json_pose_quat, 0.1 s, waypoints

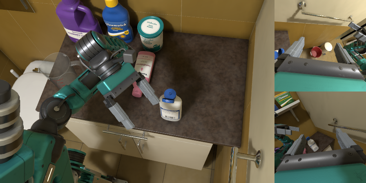R 393 -9 382, 52 85 -7, 82 -52 -24, 94. L 333 243 384, 68 -52 -52, -42 -85 30, 94. Camera 463 -1 1045, -21 40 -89, 97 22 -13
{"right": {"position": [0.393, -0.009, 0.382], "rotation": [0.403, -0.677, -0.276, -0.550], "gripper": 0.094}, "left": {"position": [0.333, 0.243, 0.384], "rotation": [0.237, 0.863, -0.128, 0.427], "gripper": 0.094}}

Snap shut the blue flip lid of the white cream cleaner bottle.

{"left": {"position": [0.342, 0.232, 0.370], "rotation": [0.216, 0.889, -0.133, 0.383]}}
